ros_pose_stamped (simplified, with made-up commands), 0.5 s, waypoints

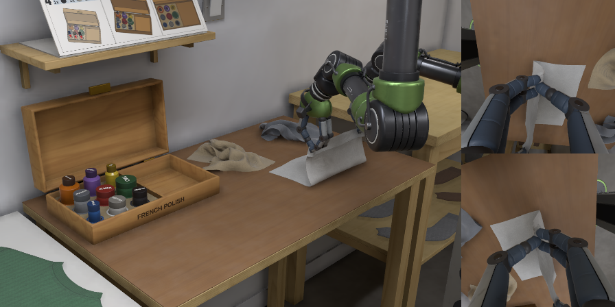R 399 -137 934, 0 0 -100, -99 10 0, 0, tips 0 -4 142, 12 6 144, -12 6 144. L 388 78 933, 0 0 -100, 99 13 0, 0, tips 0 5 142, 12 -5 144, -12 -6 144. Base. Camera -589 1193 1527, 70 -60 -39, -64 -77 1
right_pose: {position: {x: 0.3994, y: -0.1369, z: 0.9342}, orientation: {x: -0.670, y: 0.742, z: 0.002, w: 0.000}}
right_gripper: {position: 0.0000}
right_thumb: {thumb_x: 0.0000, thumb_y: -0.0043, thumb_z: 0.1415}
right_index: {index_x: 0.0115, index_y: 0.0057, index_z: 0.1438}
right_middle: {middle_x: -0.0115, middle_y: 0.0060, middle_z: 0.1442}
left_pose: {position: {x: 0.3885, y: 0.0775, z: 0.9335}, orientation: {x: -0.661, y: -0.750, z: 0.002, w: 0.001}}
left_gripper: {position: 0.0000}
left_thumb: {thumb_x: 0.0000, thumb_y: 0.0047, thumb_z: 0.1416}
left_index: {index_x: 0.0115, index_y: -0.0048, index_z: 0.1438}
left_middle: {middle_x: -0.0115, middle_y: -0.0058, middle_z: 0.1438}
base: {forward: 0.0000, left: 0.0000, turn_left: 0.000}

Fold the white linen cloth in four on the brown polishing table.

right_pose: {position: {x: 0.4588, y: -0.1340, z: 0.9123}, orientation: {x: -0.661, y: 0.750, z: 0.002, w: 0.002}}
right_thumb: {thumb_x: 0.0000, thumb_y: 0.0156, thumb_z: 0.1295}
right_index: {index_x: 0.0115, index_y: -0.0099, index_z: 0.1359}
right_middle: {middle_x: -0.0115, middle_y: -0.0115, middle_z: 0.1354}
left_pose: {position: {x: 0.4469, y: 0.0802, z: 0.9116}, orientation: {x: -0.657, y: -0.754, z: 0.002, w: 0.002}}
left_gripper: {position: 0.0001}
left_thumb: {thumb_x: 0.0000, thumb_y: -0.0150, thumb_z: 0.1289}
left_index: {index_x: 0.0115, index_y: 0.0109, index_z: 0.1358}
left_middle: {middle_x: -0.0115, middle_y: 0.0108, middle_z: 0.1350}
base: {forward: 0.0000, left: -0.0002, turn_left: 0.000}
